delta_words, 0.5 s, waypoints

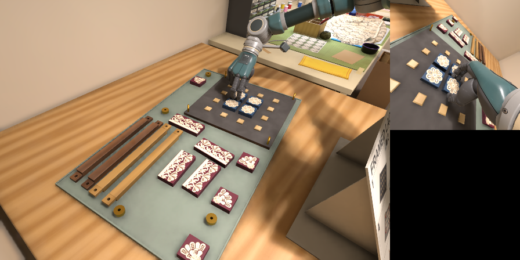R 177 481 748, -6 100 -6, -53 -9 -84, 43, tips 15 18 124, 24 76 125, 6 76 125, -10 42 56, -22 42 51. Base. Camera 522, 2 66 75, 100 -3 0

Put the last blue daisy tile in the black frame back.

R right 1 down 1 away 1 close 14t500499500i500499500m500499500r500500500l501500501
